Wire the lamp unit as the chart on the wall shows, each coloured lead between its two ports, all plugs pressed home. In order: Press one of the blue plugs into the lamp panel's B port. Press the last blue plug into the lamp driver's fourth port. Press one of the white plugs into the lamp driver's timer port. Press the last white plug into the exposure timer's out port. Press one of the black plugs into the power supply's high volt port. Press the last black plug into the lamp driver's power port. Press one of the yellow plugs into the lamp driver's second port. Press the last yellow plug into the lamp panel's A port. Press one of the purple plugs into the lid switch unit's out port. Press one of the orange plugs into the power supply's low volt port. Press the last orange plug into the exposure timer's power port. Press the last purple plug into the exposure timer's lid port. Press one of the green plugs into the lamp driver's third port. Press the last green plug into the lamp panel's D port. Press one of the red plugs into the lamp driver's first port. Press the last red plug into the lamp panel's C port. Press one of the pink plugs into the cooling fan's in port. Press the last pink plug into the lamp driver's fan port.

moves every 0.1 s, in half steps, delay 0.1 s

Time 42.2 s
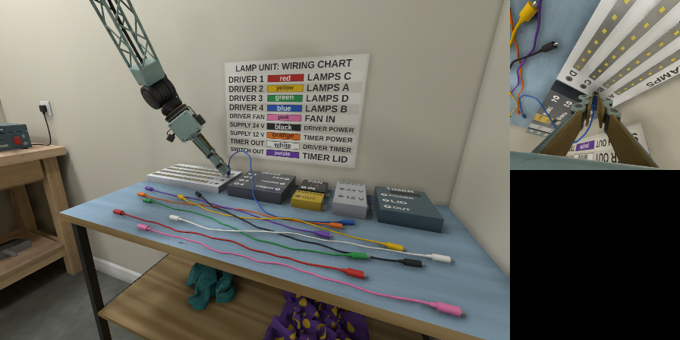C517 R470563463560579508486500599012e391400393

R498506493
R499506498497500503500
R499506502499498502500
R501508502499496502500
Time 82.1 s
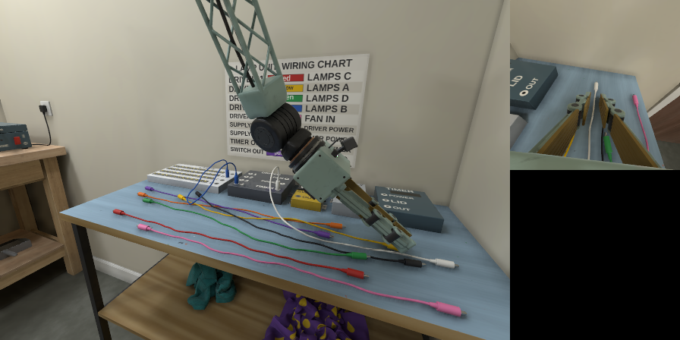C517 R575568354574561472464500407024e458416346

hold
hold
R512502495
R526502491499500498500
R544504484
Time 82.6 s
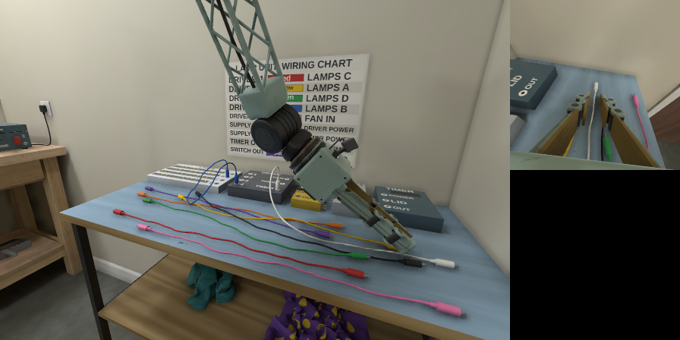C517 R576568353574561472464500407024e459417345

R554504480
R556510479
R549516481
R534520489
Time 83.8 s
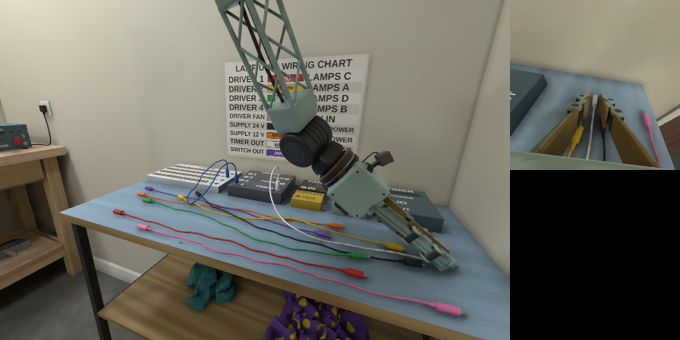C517 R591573348575561472465500406016e467425340

hold
hold
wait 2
R500482500502502501500
R499460504506502502500
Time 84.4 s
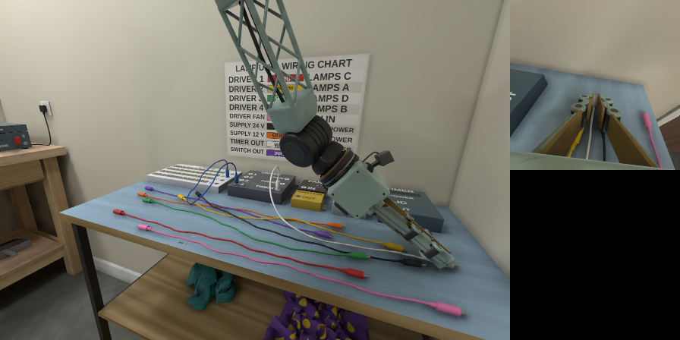C517 R591572348575560472465500406012e466425340

R498432514519506506500
R497418524535510510500
R497422530542514514500
R497434532543514517500
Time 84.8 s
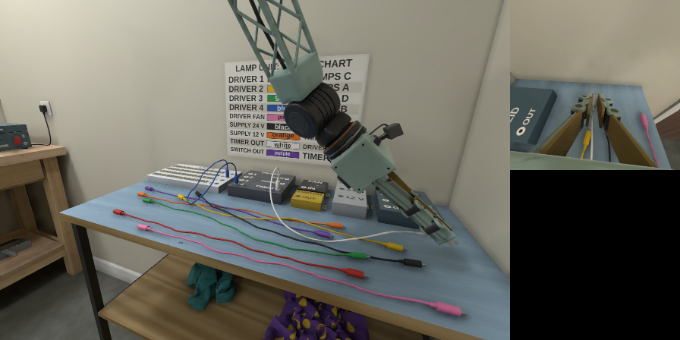C517 R590557352570568480458517411012e461411335

R499444533541514516500
R499454531538512513500
R500464527534512512500
R501476525532512513500
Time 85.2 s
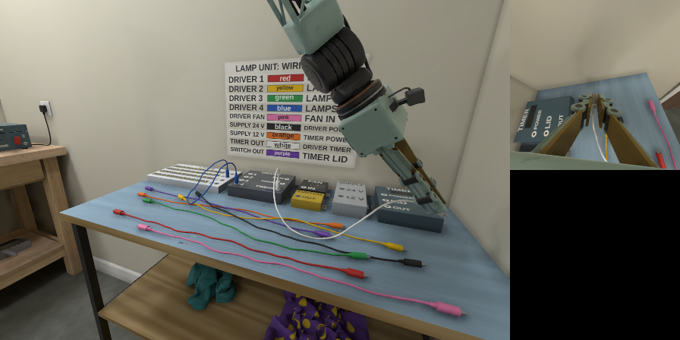C517 R590547358562578492447534423012e457402329

R499478525530510513500
R499480525528510512500
R499484525528512512500
R501488525527512514500
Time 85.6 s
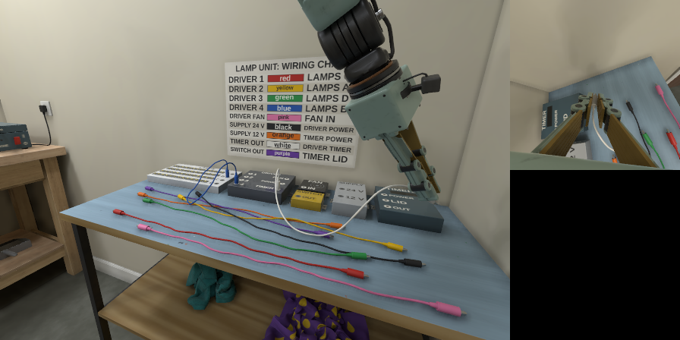C517 R589543363554584502437542435012e457400325

R501488525527512514500
R498490527529512515500
R500490529530514517500
R499490531532516520500
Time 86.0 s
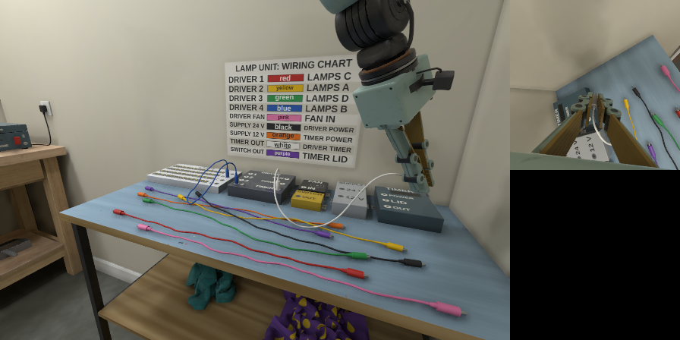C517 R589541368546588512426546451012e459401322

R500492535537518523500
R502494544544524529500
R502496551548526535500
R502512557556530545500
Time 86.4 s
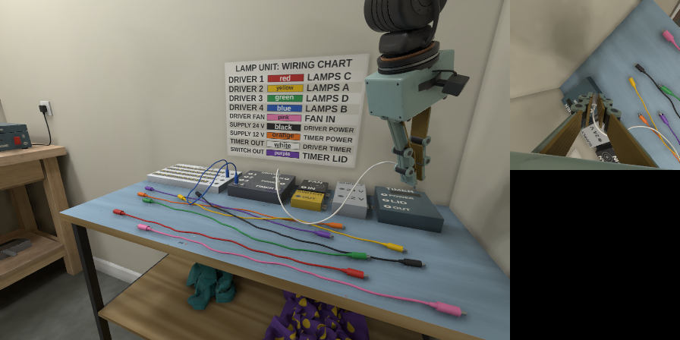C517 R589540376532590528411539478012e464406318

R505530562563538556500
R507554556560536557500
R505574539547524545500
R504572522534514527500
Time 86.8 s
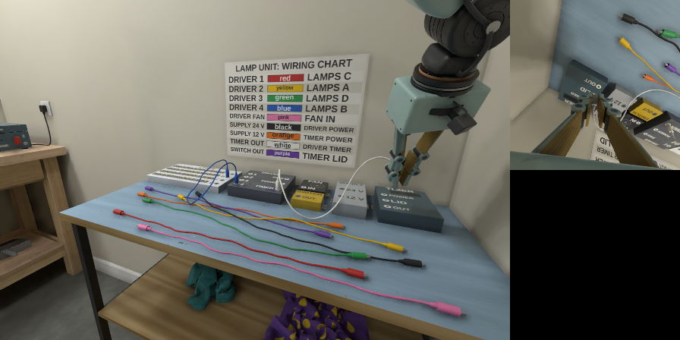C517 R590549387510584553401506510012e478427314

R502558509519508512500
R499532502
R500512500
hold
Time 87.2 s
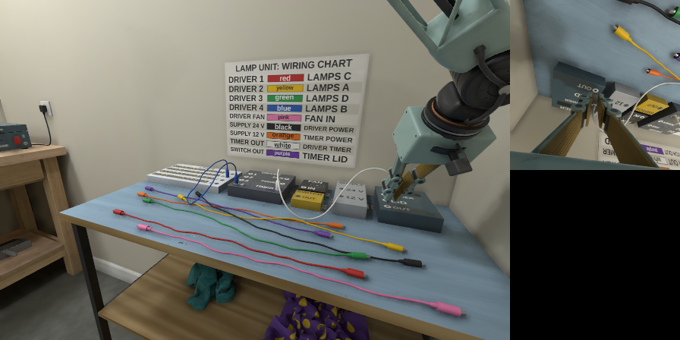C517 R590557388508579560401500513012e482435311

hold
hold
hold
R500504500
R500508500
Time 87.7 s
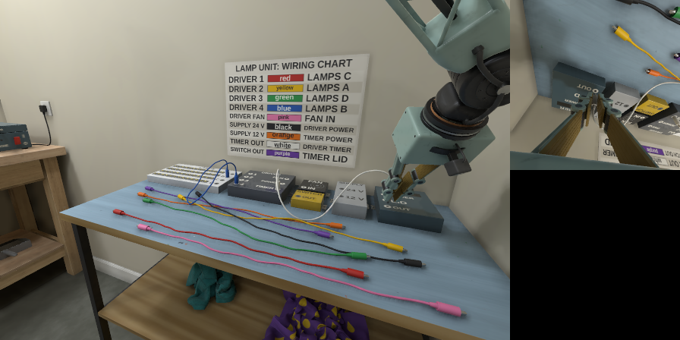C517 R590557388508580560401500513012e482435312

R500512500
R500512500
R500512500
R500512500
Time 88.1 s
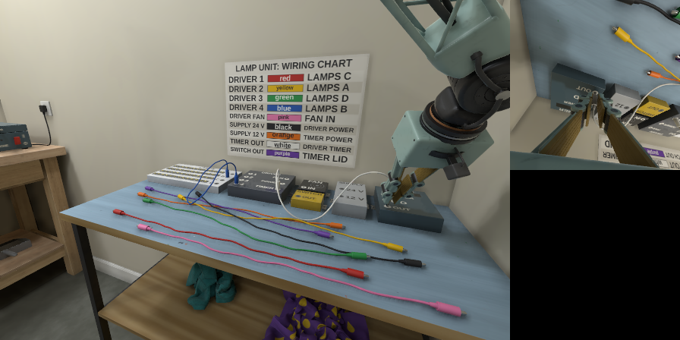C517 R590559388508580560401500513012e483436312

R500514500
R500516500
R500520500
R500522500
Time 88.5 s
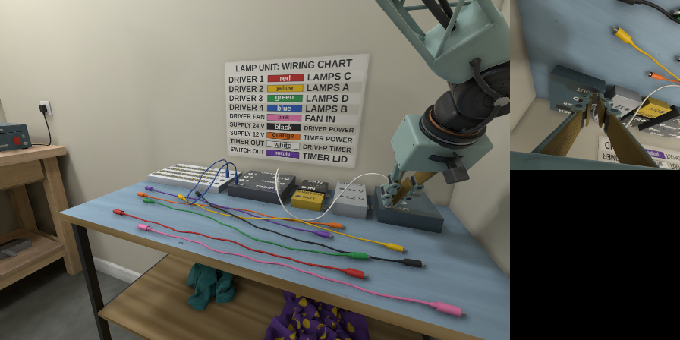C517 R590561388508579561401500513012e483437311

R499524502
R499522502
R499522502
R499524502
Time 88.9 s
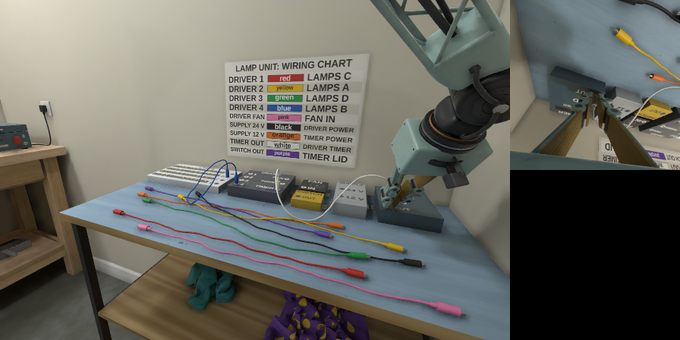C517 R590562388508579561401500513012e484438311

R499524502
hold
hold
R499510502
R499502502
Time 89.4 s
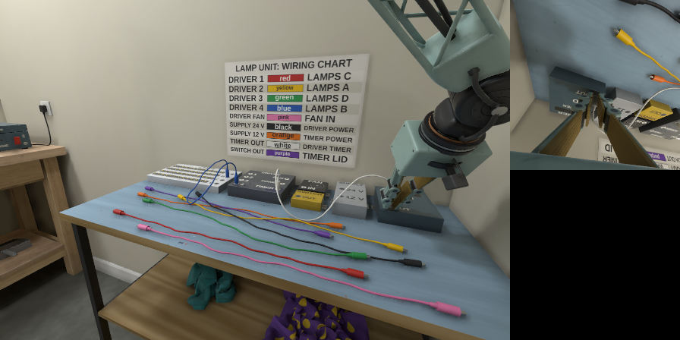C517 R590563388508579561401500513012e484438311

R499500502
hold
hold
R500500500500500500511
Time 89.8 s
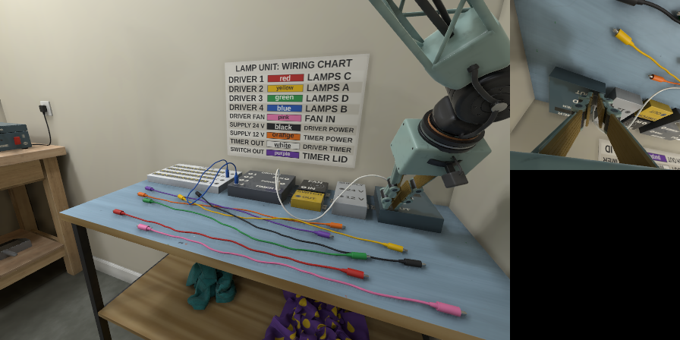C517 R590563388508580560401500513012e483438312

hold
hold
hold
hold
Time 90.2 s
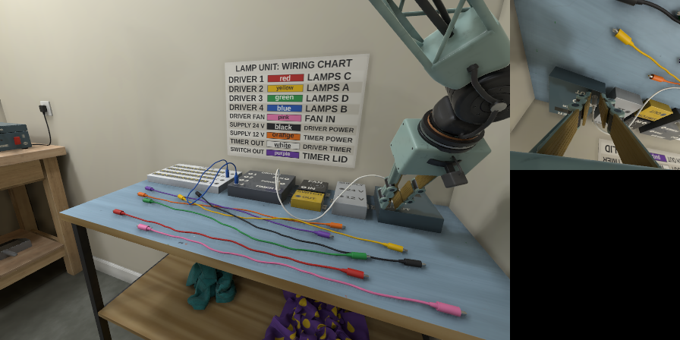C517 R590563388508580560401500514023e483438312

hold
R499492496
R496478484
R494454469501498498500
R493432458497496497500
